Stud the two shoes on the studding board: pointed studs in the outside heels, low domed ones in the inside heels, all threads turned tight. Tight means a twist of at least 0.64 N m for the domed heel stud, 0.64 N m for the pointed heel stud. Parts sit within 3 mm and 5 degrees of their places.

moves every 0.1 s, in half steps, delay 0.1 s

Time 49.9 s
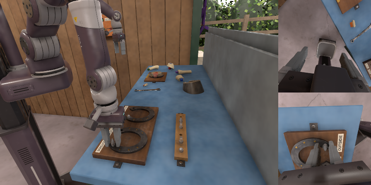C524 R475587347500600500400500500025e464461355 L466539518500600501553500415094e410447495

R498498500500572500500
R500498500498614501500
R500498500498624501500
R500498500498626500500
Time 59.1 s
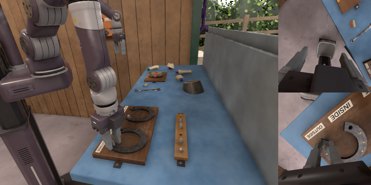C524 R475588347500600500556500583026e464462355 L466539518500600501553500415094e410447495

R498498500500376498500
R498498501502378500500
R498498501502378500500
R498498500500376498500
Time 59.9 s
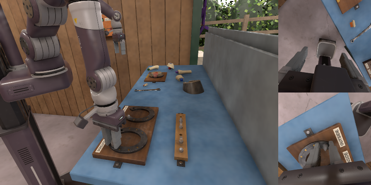C524 R475588347500600500408500538026e464462355 L466539518500600501553500415094e410447495

R498498500500414498474
R498498501500492498500
R500498500498572500500
R500498500500614502500
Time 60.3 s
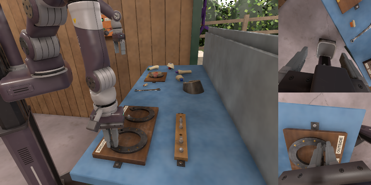C524 R474588347500600500400500507012e464462355 L465539518500600501553500415094e410447495

R500498500498624500500
R500498500498624500500
R500498500498624500500
R502498500498624500500
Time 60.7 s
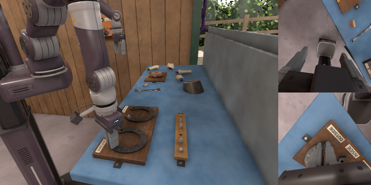C524 R474588347500600500441500581012e464462354 L465539518500600501553500415094e410447495

R502498500498624501500
R502498499498624500500
R502498499498626500500
R502498499498626500500
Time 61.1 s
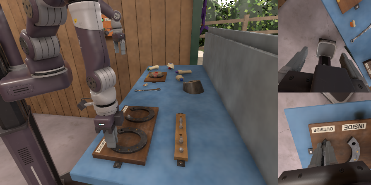C524 R474588347499600500526500597012e464462355 L465539518500600501553500415094e410447495

R502498499498624500500
R500498498498624500500
R501498496498624500500
R501498496496624499500
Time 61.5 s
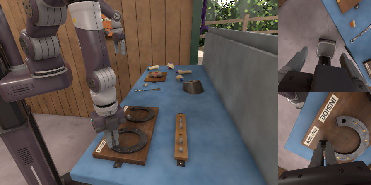C524 R474588347499600501591500541012e464462355 L465539518500600501553500415094e410447495

R501498496496624501500
R501498496498624501500
R499498496498624500500
R499498498498624500500
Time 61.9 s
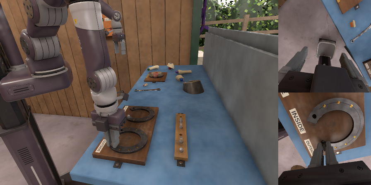C524 R475588347499600501589501455012e464462355 L465539518500600501553500415094e410447495

R499498498498626501500
R499498498498626501500
R499498498496622501500
R499498498498612501500
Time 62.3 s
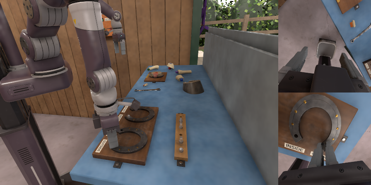C524 R475588347500600501521501402012e464462354 L466539518500600501553500415094e410447495

R499498498498596500500
R498498500498558500500
R498498500498522500500
hold
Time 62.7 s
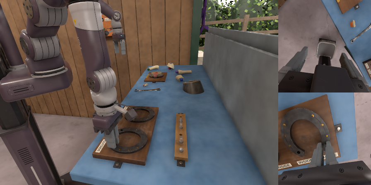C524 R475588347500600500466500406012e464462354 L465539518500600501553500415094e410447495

hold
R498498500500450500514
R498498500500402498500
R496498499500380498500
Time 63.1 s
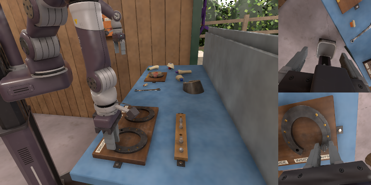C524 R475588347499600500488500401026e464462355 L466539518500600501553500415094e410447495

R496498499500378498500
R496498501502376500500
R498498501502376500500
R498498501502376499500
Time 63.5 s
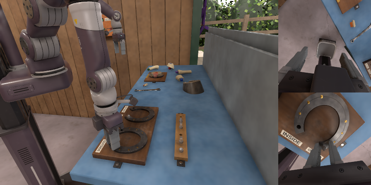C524 R475588347499600500569500428026e464462355 L465539518500600501553500415094e410447495

R498498501502378499500
R498498501500378498500
R498498500500378498500
R498498500502378500500
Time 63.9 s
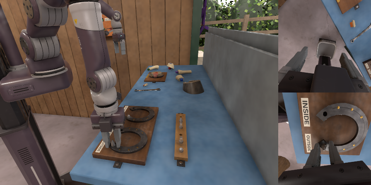C524 R475588347500600500600500508026e464462355 L466539518500600501553500415094e410447495

R496498501502378500500
R498498501502376499500
R498496500500376498500
R498496500500376498500
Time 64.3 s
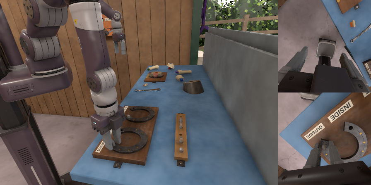C524 R475588346500600500547500588026e464462355 L466539518500600501553500415094e410447495

R498498501502378499500
R498498501502378500500
R498498500500382500500
R498498500500406498500
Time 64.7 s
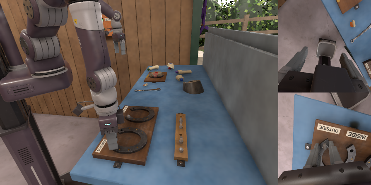C524 R475588347499600500472500596026e464462354 L466539518500600501553500415094e410447495

R498498501500444498474
R496498501500516500500
R496498501500582500500
R499498498498616500500
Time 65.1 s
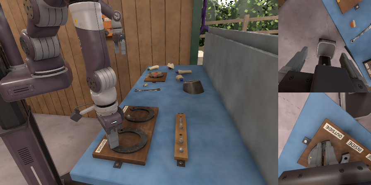C524 R475588347500600500465500594012e464462354 L466539518500600501553500415094e410447495

R499498498498624501500
R499498498498624501500
R498498500498624500500
R498498500498624500500
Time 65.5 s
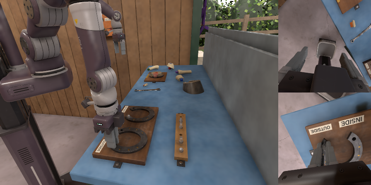C524 R475588347499600500541500591012e464462355 L466539518500600501553500415094e410447495

R498498500498624500500
R498498500498624500500
R498498500498622501500
R498498500500622502500
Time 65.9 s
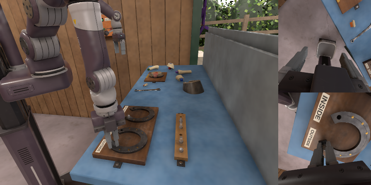C524 R474588347500600500597500525012e464462354 L465539518500600501553500415094e410447495

R500498500498620500500
R500498500498612500500
R500498500498600500500
R500498500498580500500
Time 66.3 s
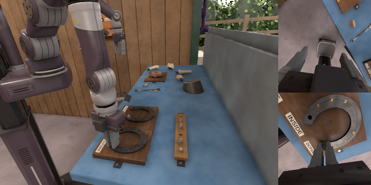C524 R474588347500600500584500445012e464462354 L465539518500600501553500415094e410447495

R500498500498564500500
R500498500498556500500
R500498500500554500500
R500498500500554500500
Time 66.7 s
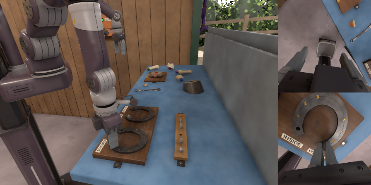C524 R474588347500600500550500413012e464462354 L465539518500600501553500415094e410447495

R498498500500490500500
hold
hold
hold
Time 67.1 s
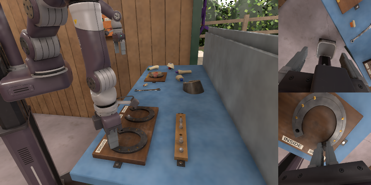C524 R474588347500600500549501413012e464462354 L466539518500600501553500415094e410447495

hold
R496498499499498498514
R496496499499494498500
R496484501500474500500
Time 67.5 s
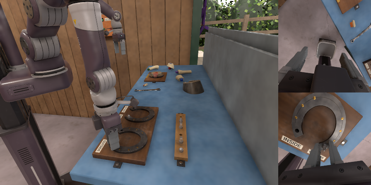C524 R474588347501600500550499414026e464462354 L466539518500600501553500415094e410447495

R498470501500448500500
R504456501500428500500
R516448500500416500500
R544460496502410500500
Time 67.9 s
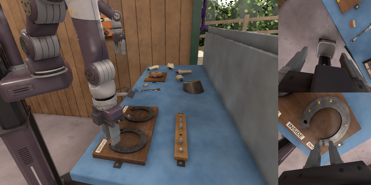C524 R476580347500600499584499446026e461455358 L465539518500600501553500415094e410447495

R574478493502410500500
R594492491502410500500
R601498489500410498500
R603498489500410498500
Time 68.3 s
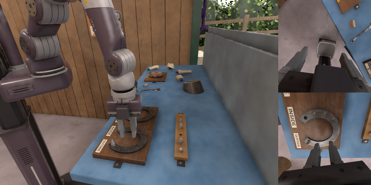C524 R492577345500600500600500501026e464457361 L466539518500600501553500415094e410447495

R603498489500410498500
R603500491500410498500
R599506490500412498500
R591516490500412498500
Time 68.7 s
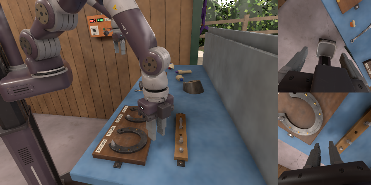C524 R516578342499600500574501567026e474469363 L465539518500600501553500415094e410447495

R578526492500412498500
R557526493501424496500
R534520496501442496500
R515510497499468498500
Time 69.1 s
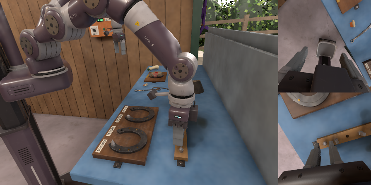C524 R529583341500600500532500595026e480479363 L466539518500600501553500415094e410447495

R502502500499488498500
hold
hold
R496506499500502500500
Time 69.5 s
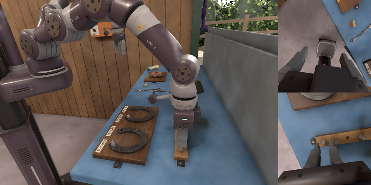C524 R530584341500600500523500597026e480482363 L465539518500600501553500415094e410447495

R497516497
R496522499
R496522501
R498520501
